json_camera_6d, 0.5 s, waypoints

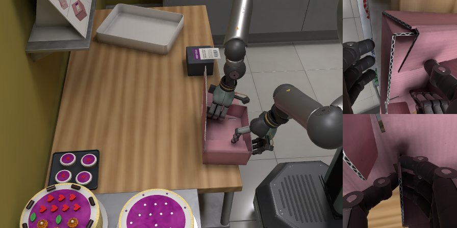R 169 0 1560, -21 67 71, -19 69 -70, 0, tips 0 -8 142, 23 7 146, 0 7 145, -23 6 145. L 261 104 1432, -44 54 72, -90 -30 -33, 66, tips 0 42 144, 23 -41 147, 0 -41 147, -23 -41 146. Base. Camera 1992, -2 -69 -73
{"right": {"position": [0.169, 0.000, 1.560], "rotation": [0.958, 0.285, 0.018, -0.191, 0.686, -0.702], "gripper": 0.000, "thumb": [0.000, -0.008, 0.142], "index": [0.023, 0.007, 0.146], "middle": [0.000, 0.007, 0.145], "ring": [-0.023, 0.006, 0.145]}, "left": {"position": [0.261, 0.104, 1.432], "rotation": [-0.035, 0.788, -0.615, -0.897, -0.296, -0.328], "gripper": 0.066, "thumb": [0.000, 0.042, 0.144], "index": [0.023, -0.041, 0.147], "middle": [0.000, -0.041, 0.147], "ring": [-0.023, -0.041, 0.146]}, "base": [0.000, 0.000, 0.000]}

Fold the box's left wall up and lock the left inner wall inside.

{"right": {"position": [0.172, 0.008, 1.574], "rotation": [0.961, 0.275, 0.013, -0.189, 0.694, -0.695], "gripper": 0.000, "thumb": [0.000, 0.009, 0.134], "index": [0.023, -0.005, 0.141], "middle": [0.000, -0.002, 0.142], "ring": [-0.023, -0.003, 0.142]}, "left": {"position": [0.240, 0.104, 1.432], "rotation": [-0.035, 0.762, -0.647, -0.944, -0.238, -0.229], "gripper": 0.066, "thumb": [0.000, 0.042, 0.145], "index": [0.023, -0.042, 0.147], "middle": [0.000, -0.042, 0.147], "ring": [-0.023, -0.040, 0.146]}, "base": [0.000, 0.000, 0.000]}
